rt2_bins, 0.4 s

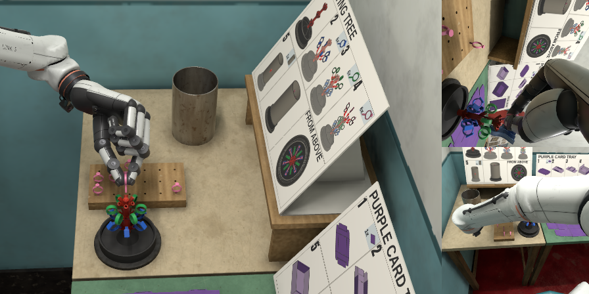R 572 -45 152, -39 -83 -40, 88 -46 10, 0, tips 22 59 176, 24 74 178, 9 63 95, -14 59 85, -31 58 77. Base. Camera 134 -906 1157, 44 57 -69, 83 -56 6

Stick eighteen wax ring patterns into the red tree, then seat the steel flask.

0 125 124 123 128 128 128 255 127 128 128 128 128 128 128 127 129 128 128 129 128 127 129 128 128 128
